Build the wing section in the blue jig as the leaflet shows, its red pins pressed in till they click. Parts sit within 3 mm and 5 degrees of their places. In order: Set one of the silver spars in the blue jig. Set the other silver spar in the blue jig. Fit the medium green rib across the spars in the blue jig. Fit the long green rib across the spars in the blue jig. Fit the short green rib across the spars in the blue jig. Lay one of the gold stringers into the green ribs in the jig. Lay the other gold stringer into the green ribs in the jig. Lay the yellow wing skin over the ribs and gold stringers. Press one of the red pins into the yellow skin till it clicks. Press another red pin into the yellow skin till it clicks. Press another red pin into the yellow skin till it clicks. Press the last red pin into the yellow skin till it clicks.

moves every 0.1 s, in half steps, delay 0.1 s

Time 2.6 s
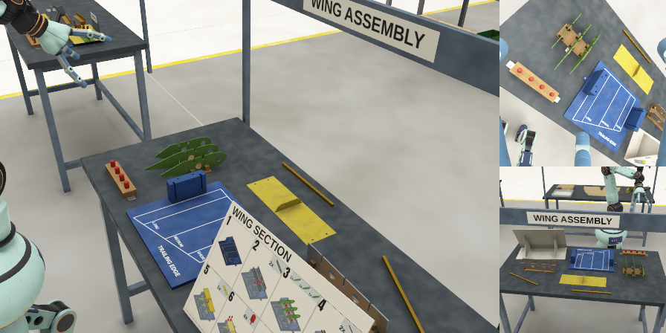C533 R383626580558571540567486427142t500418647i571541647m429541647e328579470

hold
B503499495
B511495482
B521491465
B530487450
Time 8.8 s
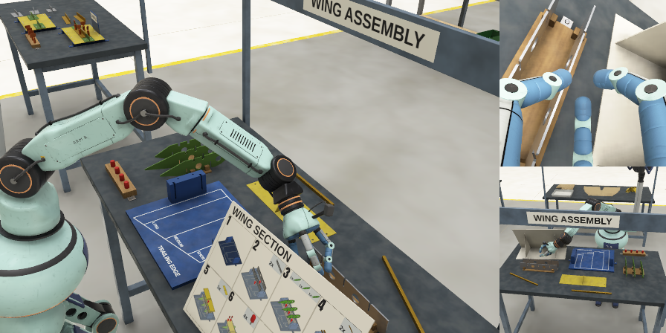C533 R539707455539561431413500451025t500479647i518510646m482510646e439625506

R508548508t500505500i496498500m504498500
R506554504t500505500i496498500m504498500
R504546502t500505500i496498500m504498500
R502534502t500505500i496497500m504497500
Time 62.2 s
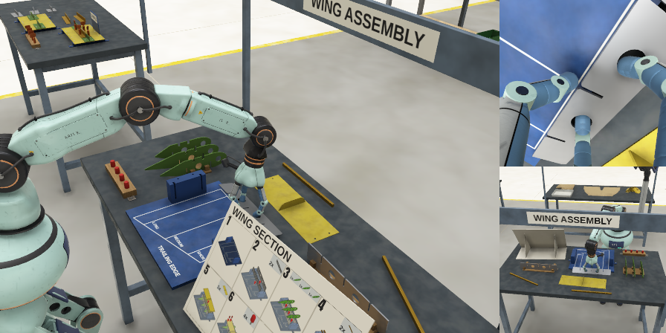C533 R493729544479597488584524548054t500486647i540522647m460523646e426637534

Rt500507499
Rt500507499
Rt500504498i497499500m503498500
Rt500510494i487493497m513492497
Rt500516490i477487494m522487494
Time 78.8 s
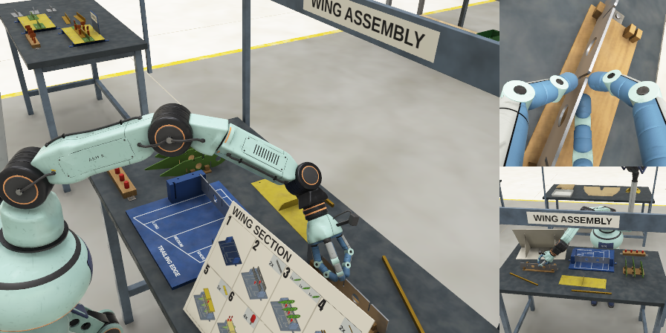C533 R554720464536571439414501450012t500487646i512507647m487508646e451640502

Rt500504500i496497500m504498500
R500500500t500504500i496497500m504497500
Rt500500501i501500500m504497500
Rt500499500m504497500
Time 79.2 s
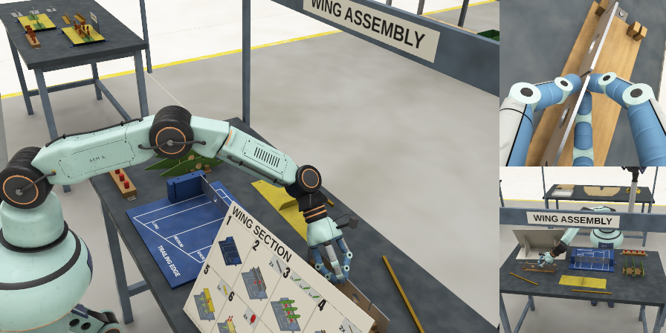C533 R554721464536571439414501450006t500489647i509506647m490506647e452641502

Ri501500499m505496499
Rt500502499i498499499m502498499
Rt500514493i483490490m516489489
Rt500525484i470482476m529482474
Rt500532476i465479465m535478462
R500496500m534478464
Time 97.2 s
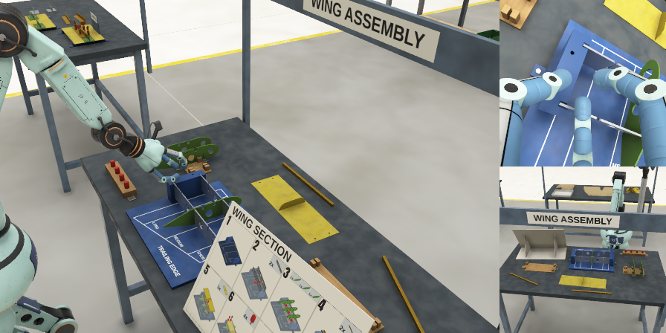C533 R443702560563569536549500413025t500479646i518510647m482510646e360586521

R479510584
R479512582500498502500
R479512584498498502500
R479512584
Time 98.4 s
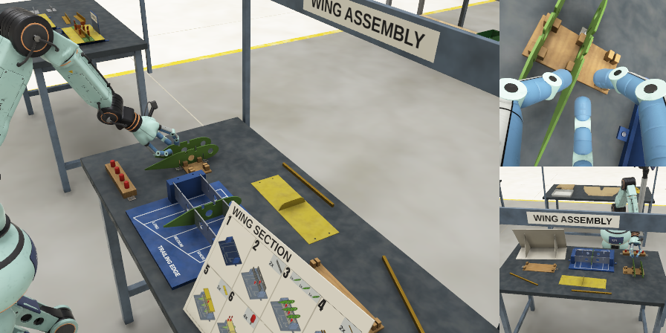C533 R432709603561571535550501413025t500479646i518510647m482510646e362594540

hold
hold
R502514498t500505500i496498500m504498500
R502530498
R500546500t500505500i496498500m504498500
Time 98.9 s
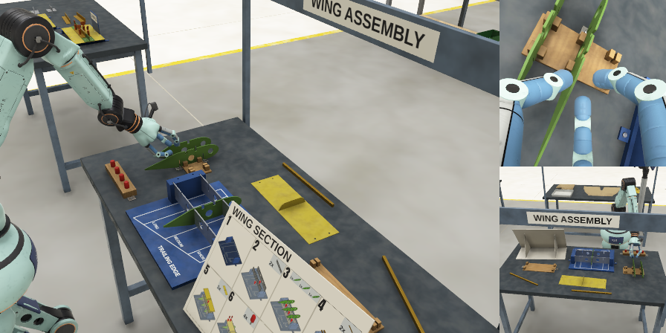C533 R432711602561571535550501413021t500482647i517509647m484509646e362595541

R500552502t500505500i496497500m504498500
R498546502t500505500i496497500m504498500
R498532502t500505500i495497500m504498500
R498518502t500505500i495498500m504497500
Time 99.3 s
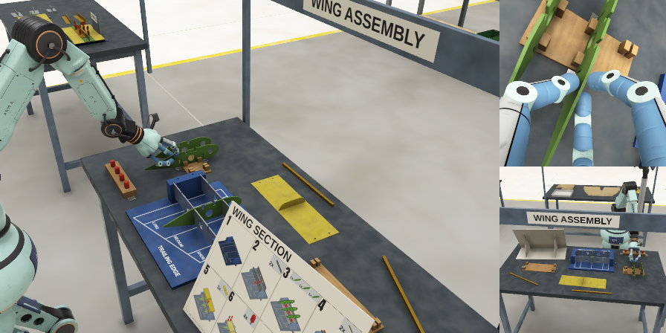C533 R432722603561571535549501413009t500488647i511506647m489507647e367601547

Rt500505500i495498500m504497500
R500502500t500499500i500500499m504497500
Rt500506497i492494495m507495496
Rt500519488i477485482m521486483
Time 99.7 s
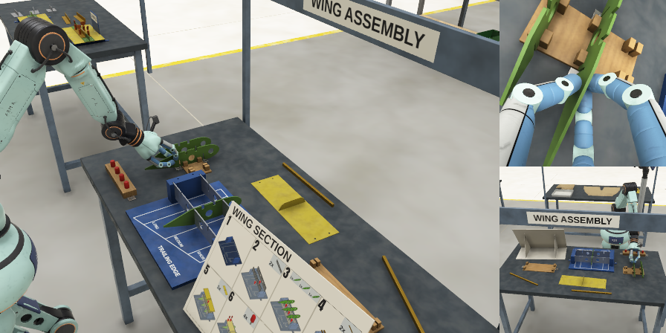C533 R432722603561571535550501413005t500489647i509506647m492506647e368602547

Rt500530479i467480470m531480469
Rt500532475i467479466m533479465
Rt500531477i467479466
hold
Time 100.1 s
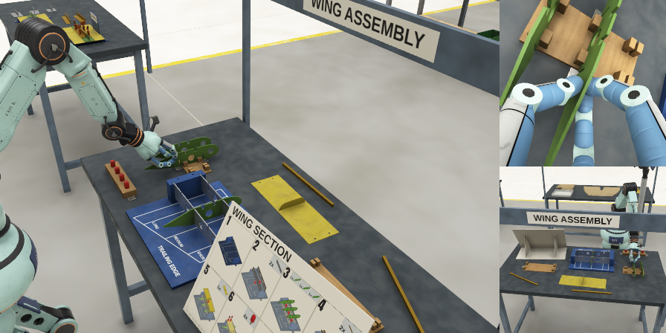C533 R432723603561571535550501413000t500492646i505505645m495505645e368602547

Rt500530478
R500496500
R500476500
R500454496
R504444476
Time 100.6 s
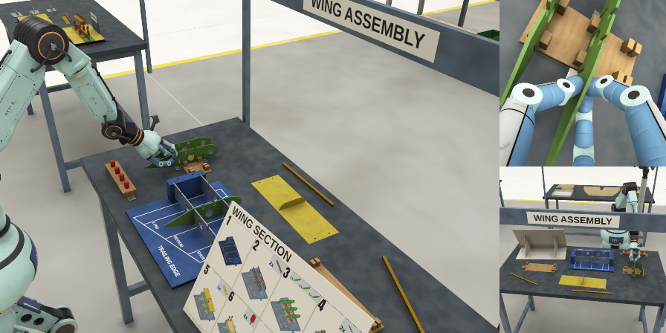C533 R432721603561571535550501413000t500492646i504505645m495505645e367601546

R507444450
R513448418500500498500
R517452396502500496500
R518462392502502496500
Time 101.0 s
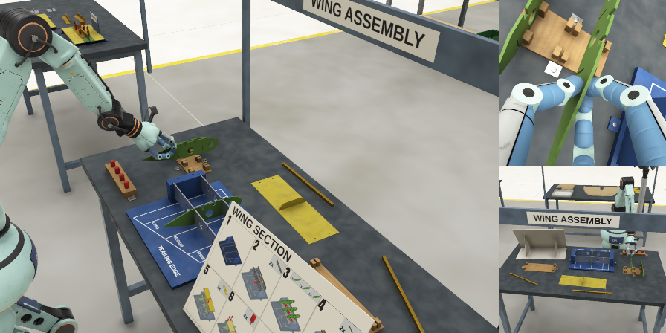C533 R434709592561570536550500413000t500492646i504505645m495505645e362592535

R517468396
R517474402500502498500
R515478408
R515482412500502498500
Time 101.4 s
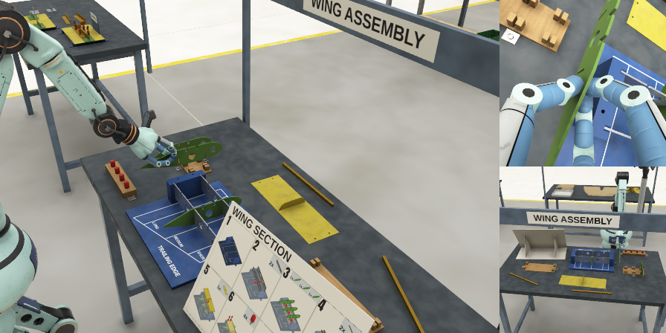C533 R438701567563569536549500413000t500492646i504505645m495505645e356584520

R515484414500502496500
R515490412
R513496414
R511510430
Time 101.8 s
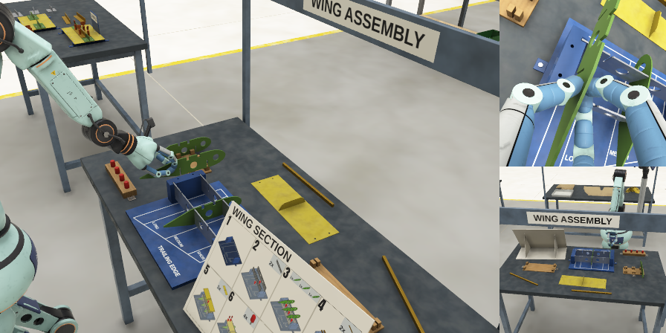C533 R441698550565567535548500412000t500492646i504505645m495505645e354583515

R507518452
R506514476
R502504494500502498500
R500500500
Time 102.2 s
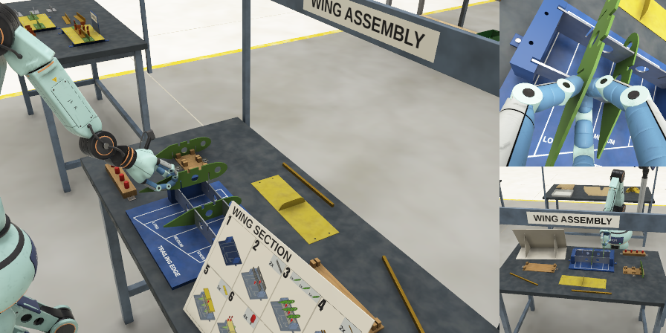C533 R442700538565567535548500412000t500492646i504505645m495505645e357583512

hold
hold
R498504498500496500500
R496508498502494500500
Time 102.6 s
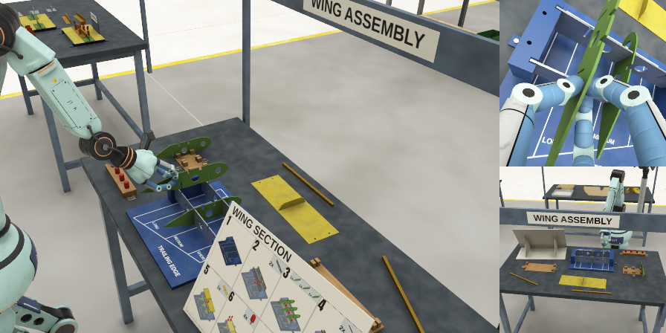C533 R442701538565567535548499412000t500492646i504505645m495505645e358584512

R498512500
R500514500
R500516500
R500518500
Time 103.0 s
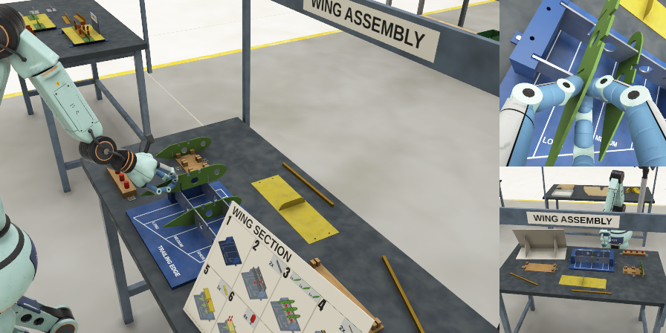C533 R442703538565567537550500413000t500492646i504505645m495505645e360585512

R500524500
R500526498
R500524500
R500520500
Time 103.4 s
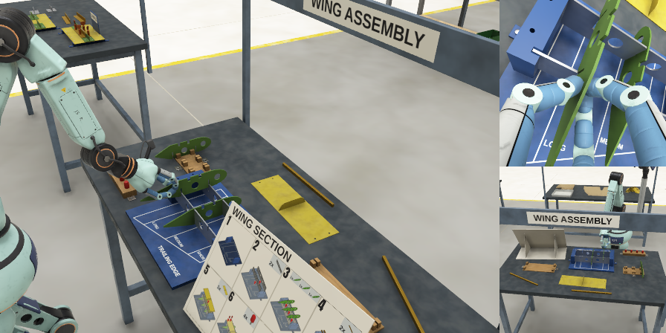C533 R442708538565567537550500413000t500492646i504505645m495505645e365587513

R500520500
R500520500
R500522500
R500524500
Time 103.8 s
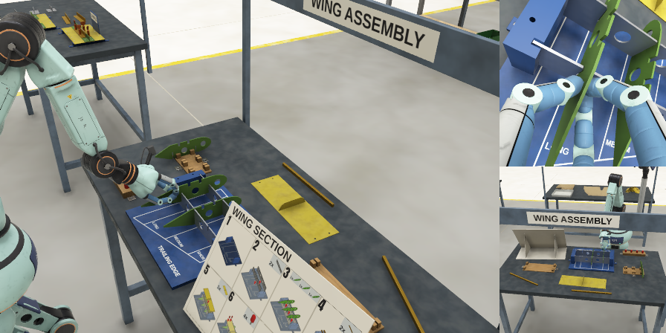C533 R442713538565567537550500413000t500492646i504505645m495505645e371591514

R500522500
R500518500498500502500
R498510500
hold
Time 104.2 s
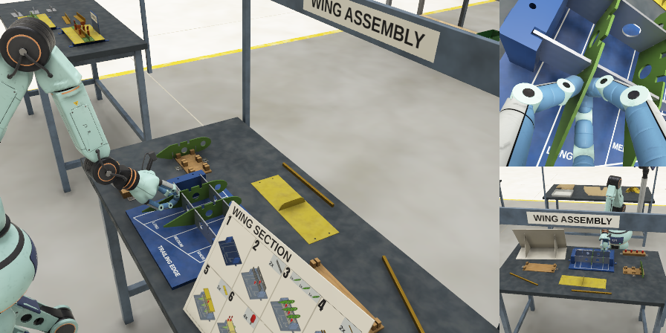C533 R442718538564568536550500413000t500492646i504505645m495505645e374593515

R500500500
R500500500
Rt500523484i474483476m526483476
Rt500508496i490494494m510494494
R500498500t500499500i501500500m499500500
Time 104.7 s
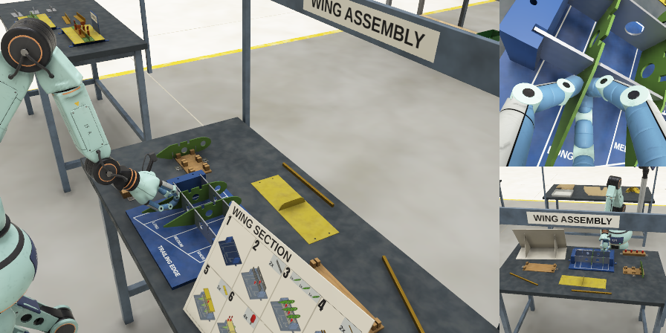C533 R442718538564568536550500413000t500492646i505505645m495505645e374593515

R500496500t500497500i502502500m498501500
R500492500t500496499i504502499m496502499
R500476500t500489499i510504500m491504500
R498456502t500489500i510504501m491504501
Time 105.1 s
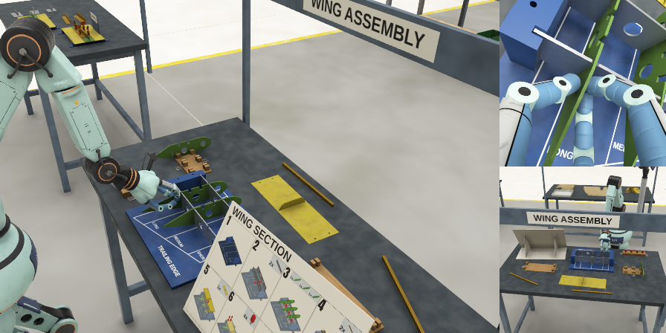C533 R442717538564568536550500413005t500488646i507507645m492506645e373592514

R496440514t500493501i508503502
R492438532t500499501m496502501
R487452562i502501501
R481470588500500502500
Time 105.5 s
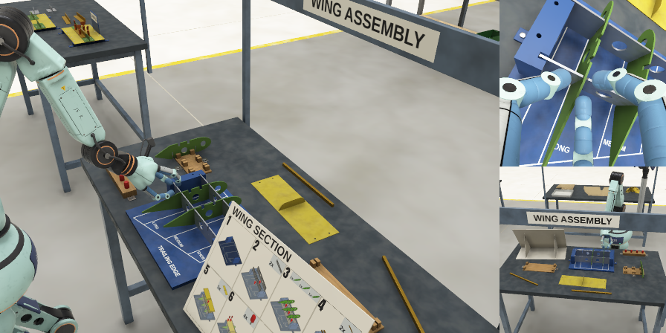C533 R441704543564568536549500413024t500479647i517510646m483510646e359585515

R479486594i501500500
R481496586i501500500
R483502580500498502500
R483504578
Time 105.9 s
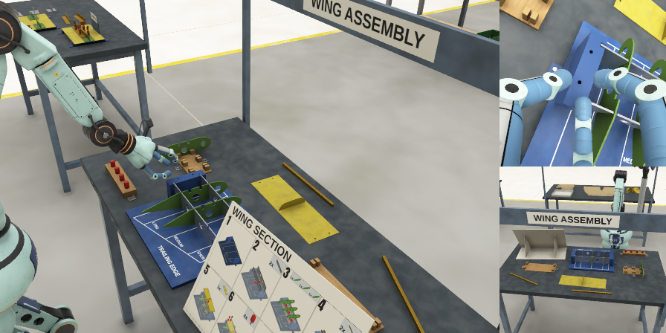C533 R437701561563568536549500413025t500479647i518510647m483511646e356584519

R483506578
R481508578500500500500
R481510580
R483510582500500502500
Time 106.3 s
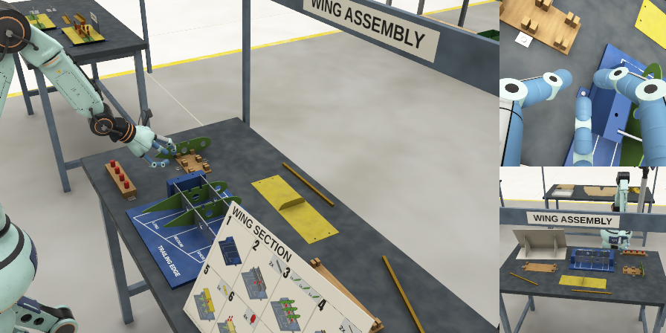C533 R432703580563569536550500413025t500479647i518510647m482511646e357587528

R481512586
R479514592500500502500
R479516596
R479516596500500502500
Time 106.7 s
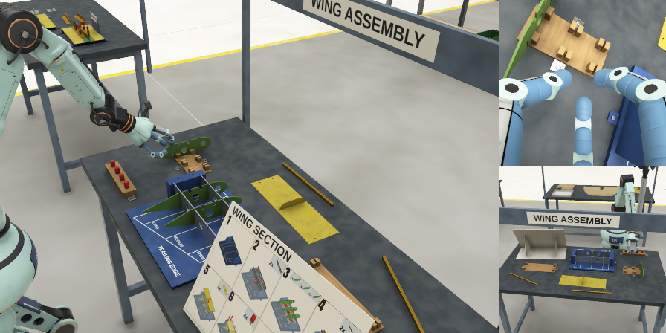C533 R429706597562570536550500413025t500479647i518510647m482511646e358591536

R481514576
R487510554
R494504528
hold
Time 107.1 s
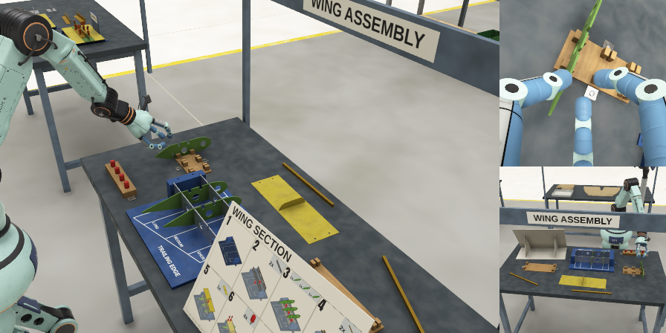C533 R425709614561571536550501413025t500479647i518510647m482511646e359596546

hold
hold
hold
hold
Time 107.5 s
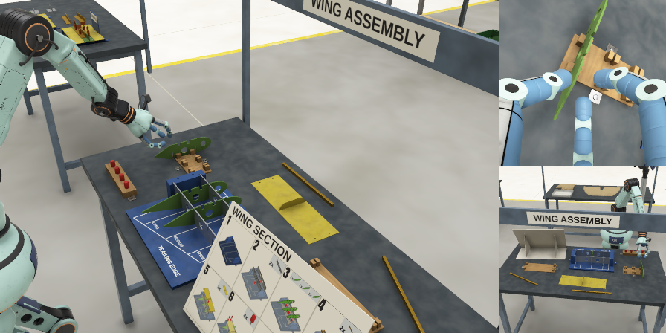C533 R425709616561571536550501413025t500479647i518510647m482511646e359596546

hold
R502500500
hold
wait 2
R500514498t500505500i496497500m504497500
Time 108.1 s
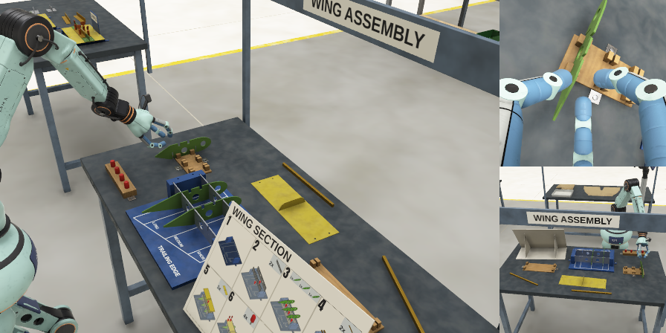C533 R425709616561571536550501413025t500479647i518510647m482511646e359596546

R500530498
R500544500t500505500i496497500m504497500
R498554502t500505500i495498500m504497500
R498548502t500505500i495498500m504497500
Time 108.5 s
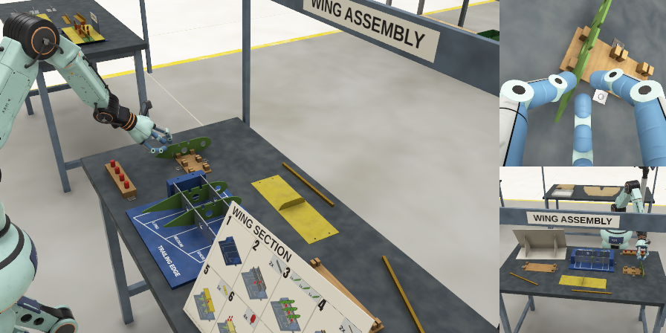C533 R425716615561571536550501413015t500485647i514508647m486508647e361599549

R498534502t500505500i495498500m504498500
R498518502t500505500i495497500m505498500
Rt500501500i495497500m502499500
Rt500499500i495496500m499500500
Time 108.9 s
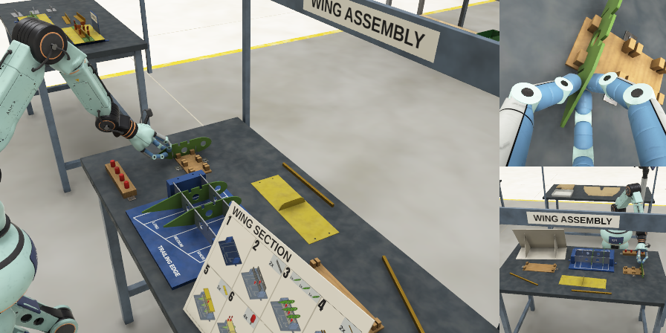C533 R424723616561571536550501413005t500490647i509506647m491506647e364604554

Rt500507497i492494495m507495496
Rt500520489i479486483m522486484
R500500500t500530479i469480468m533479469
Rt500532475i466479463m534478465
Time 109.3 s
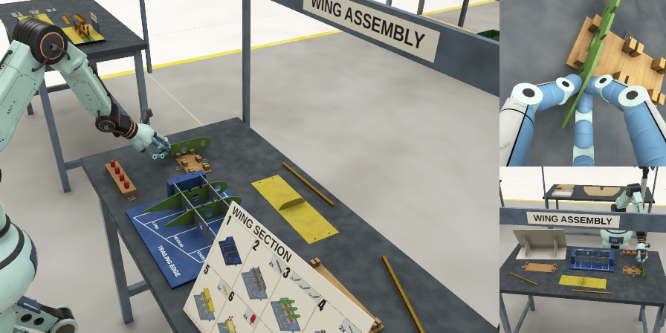C533 R424723616561571536550501413000t500491647i505504646m494505645e364604554

Ri466479463
Rt500531477
hold
R500496500
R500476500
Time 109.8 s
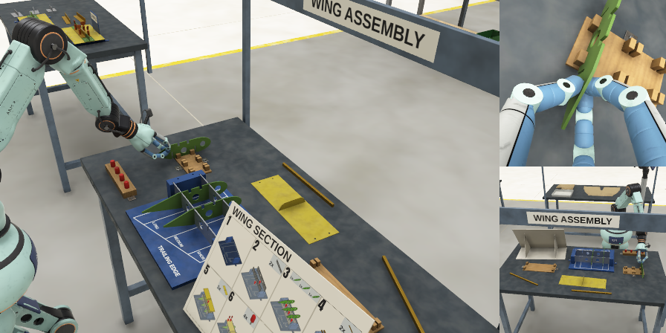C533 R424723616561571536550501413000t500492646i505505646m495505645e364604554

R500450496
R508426478502500498500
R515412454
R527420424496500502500
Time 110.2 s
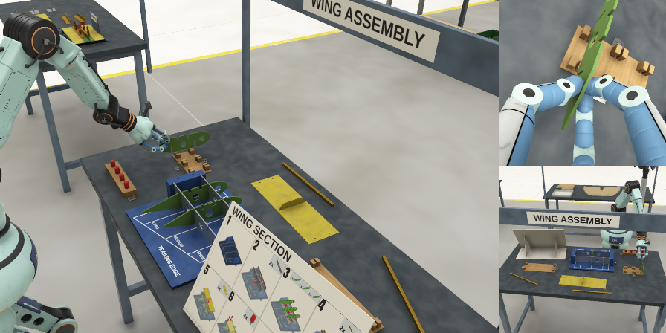C533 R426710613562570537550501413000t500492646i505505646m495505645e359595543

R537436399492500506500
R542454387490500508500
R542466383490498508500
R538476389492498508500
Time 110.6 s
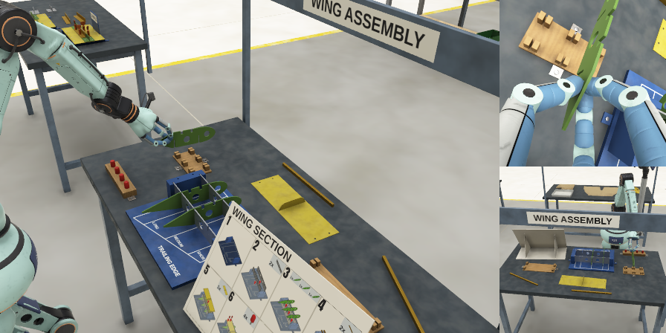C533 R432698594559574534550499414000t500492646i505505646m495505645e356587530

R533484406496500506500
R523492438498500504500
R513500460m533479466
R508502470498500502500
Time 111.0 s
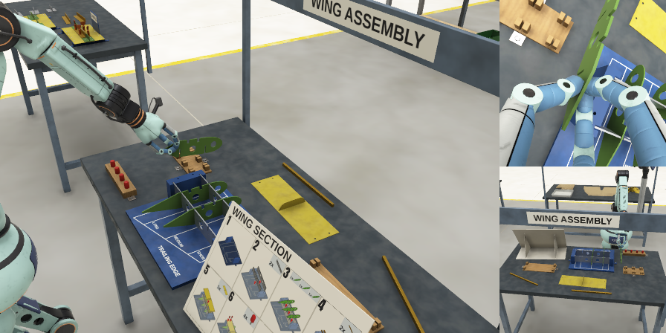C533 R439694573554578532552499415000t500492646i505505646m495505645e353583520

R510500474
R510498474
R510496474
R510498474
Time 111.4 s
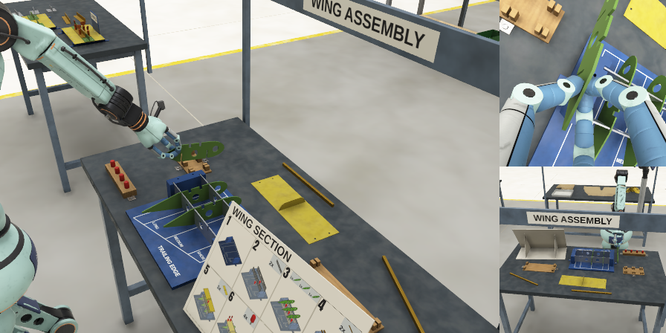C533 R441694567553579531552499415000t500492646i505505646m495505645e353583518

R510498474502500500500
R510498474
R510498474
R510498474
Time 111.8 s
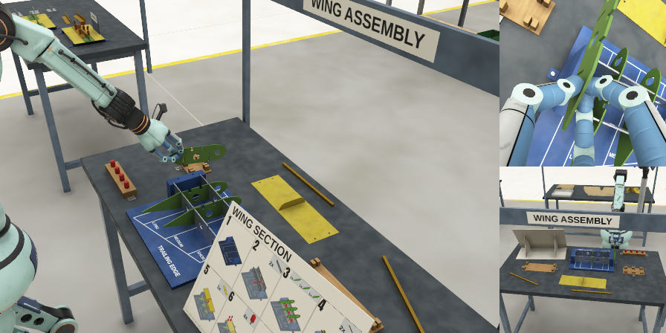C533 R443693561553579532552499414000t500492646i505505646m495505645e353583517

R515498456502500500500
R529498416504500500500
R540498385504500498500
R544500375506500494500
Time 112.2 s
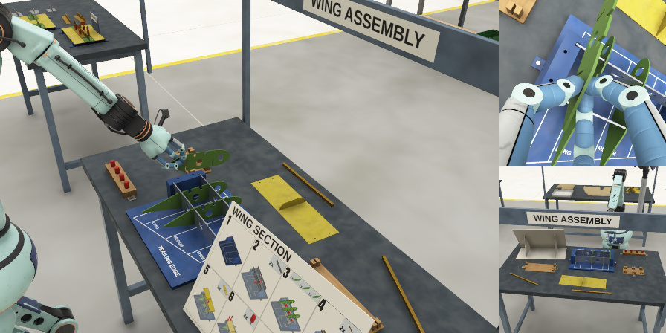C533 R447693551553578533552501415000t500492646i505505646m495505645e354583514

R542504375506500490500
R542508377506502486500
R542514379506504484500
R540520383504504484500
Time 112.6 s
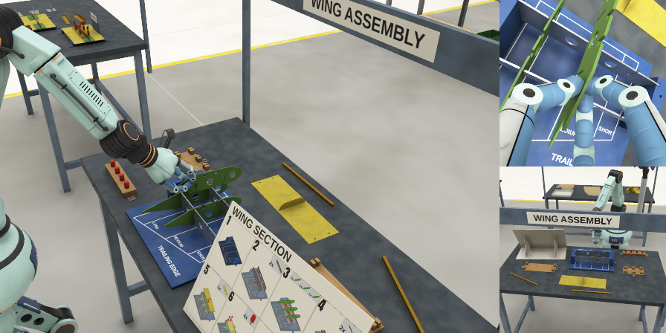C533 R458694520560571537552501414000t500492646i505505646m495505645e364586505

R535524399502506488500
R525528428502506494500
R513524462500504498500
R506512484
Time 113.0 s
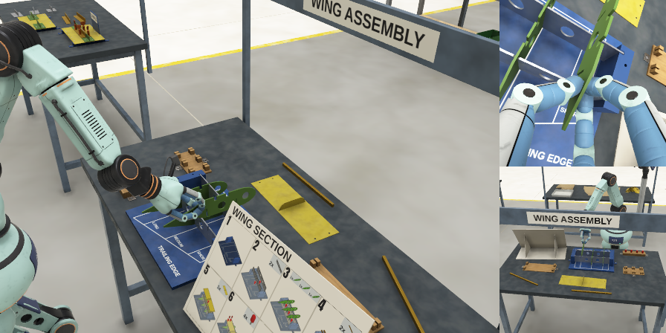C533 R465700500565566536549499413000t500492646i505505646m495505645e372591497

R500502498500502500500
hold
hold
hold
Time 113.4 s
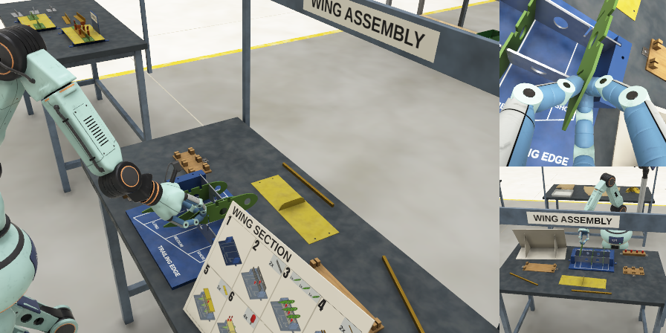C533 R465700499566567535548499412000t500492646i505505646m495505645e373591497

R500508500502500500500
R500518500506498502500
R500522500
R500522498
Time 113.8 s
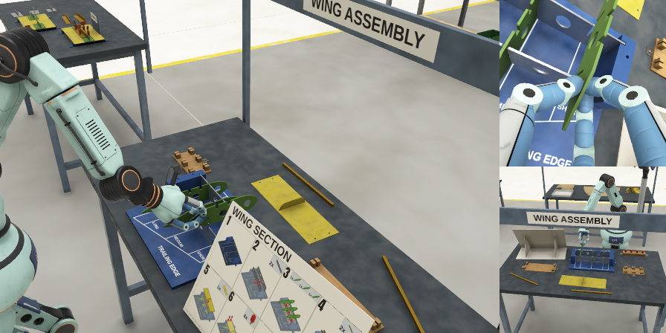C533 R465703500565566538549502413000t500492646i505505646m495505645e374592496

R498524500
R498526500
R500524500
R500522500
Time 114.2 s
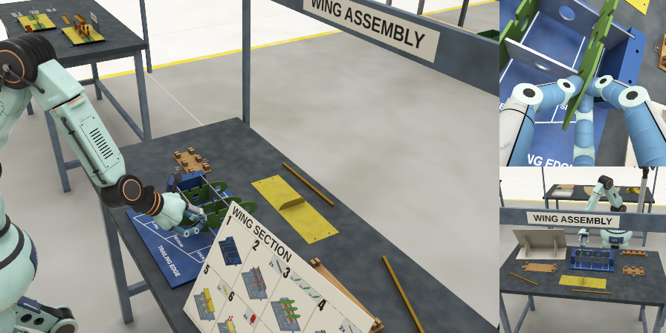C533 R465709499565566538549502413000t500492646i505505646m495505645e379596495

R500520500
R500520500
R500524500
R500524500
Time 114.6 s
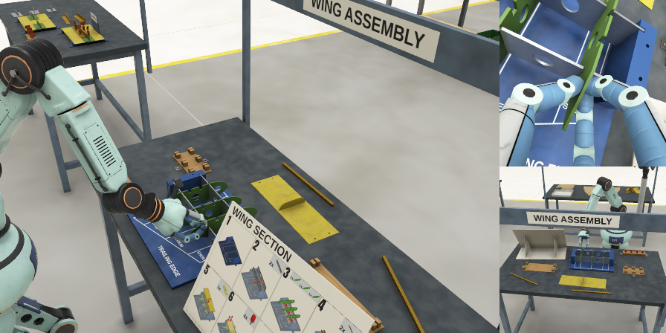C533 R465713500565566538549502413000t500492646i505505646m495505645e381597494

R500522500
R500518502
R500510502500500502500
hold
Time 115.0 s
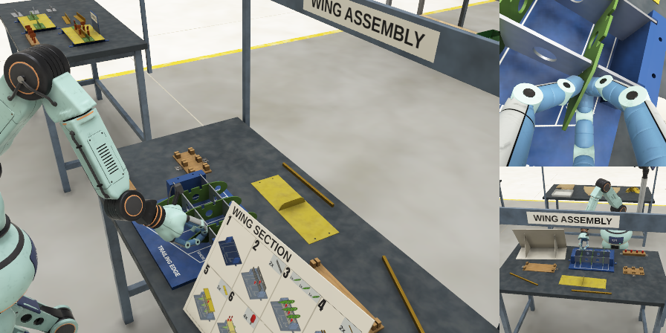C533 R465718500565566538549502413000t500492646i505505646m495505645e384600494

R500500500500500500500
hold
hold
R500498500t500524484i473483475m527483476
Rt500509495i489493493m510493493
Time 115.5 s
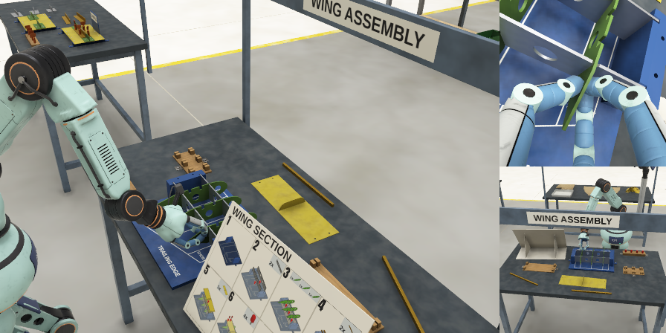C533 R465718500564567538549502413000t500492646i505505646m495505645e385600494

R500496500t500499500i501500500m499500500
R500492500t500497500i502501500m497501500
R500474500t500496500i504502500m496502500
R500450500t500484500i514507500m487506501
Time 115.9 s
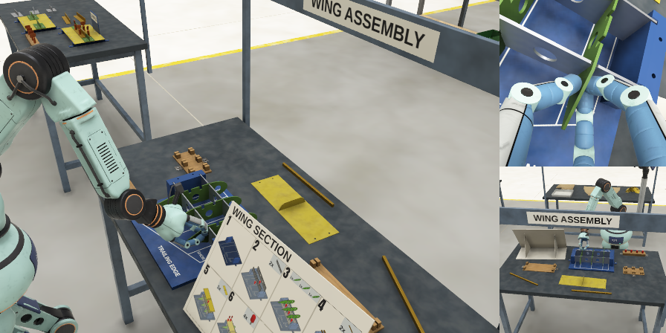C533 R465717500564567538549502413003t500489646i507506647m493506646e384600494

R500418500t500484500i515507500m488506501
R500392500t500490500i512505500m490504501
R502378500i505502500m495502500
R502380500t500501500m497501500
